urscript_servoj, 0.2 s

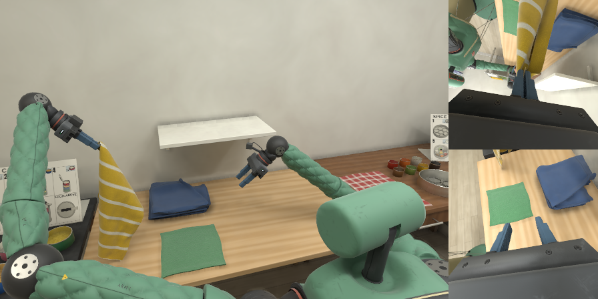R joints 75 17 -49 111 86 -84 -4, 657 167 259, 7 71 -70, 100 -1 8, 50. L joints 146 72 -113 68 143 -115 115, 618 693 487, 5 -69 -72, 100 8 -1, 2. Torso joints 456. Base. Camera -326 397 850, 90 -15 -41, -17 -98 -2
servoj([1.3135, 0.2933, -0.8473, 1.9363, 1.4954, -1.4607, -0.0722]) # right
rq_move(138) # right
servoj([2.5440, 1.2611, -1.9643, 1.1900, 2.4917, -2.0150, 2.0005]) # left
rq_move(249) # left
set_torso([0.456])
set_base([0.000, 0.000, 0.0000])

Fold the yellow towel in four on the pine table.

servoj([1.3328, 0.3063, -0.8696, 1.9365, 1.5093, -1.4381, -0.0688]) # right
servoj([2.5451, 1.2621, -1.9637, 1.1890, 2.4920, -2.0167, 1.9998]) # left
rq_move(246) # left
set_base([0.000, 0.000, 0.0004])
